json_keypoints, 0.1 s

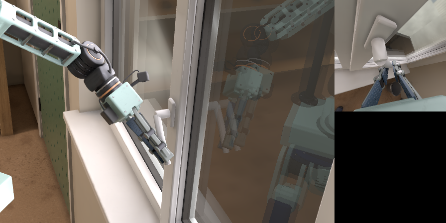R 475 253 1202, 76 -6 -65, 54 -50 68, 16. Camera 827 -662 1949, -30 79 -54, 92 39 6
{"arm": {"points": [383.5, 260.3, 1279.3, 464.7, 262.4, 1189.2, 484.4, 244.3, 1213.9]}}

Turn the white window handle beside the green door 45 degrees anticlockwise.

{"arm": {"points": [389.6, 254.8, 1287.4, 478.9, 250.2, 1206.7, 489.1, 240.1, 1221.2]}}
